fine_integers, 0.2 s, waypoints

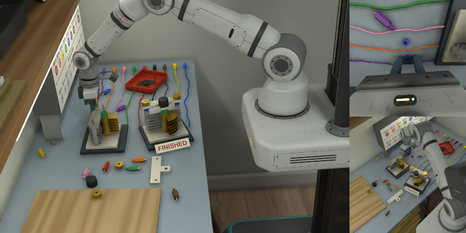R 675 -236 14, 0 0 -100, -6 100 0, 30. Base. Camera 374 1312 924, 1 -85 -52, -100 3 -6
67536,-23587,1407,933,-31385,-77,3003,0,0,0

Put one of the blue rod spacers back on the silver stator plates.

67454,-23618,1403,935,-31394,-71,2403,3,0,0
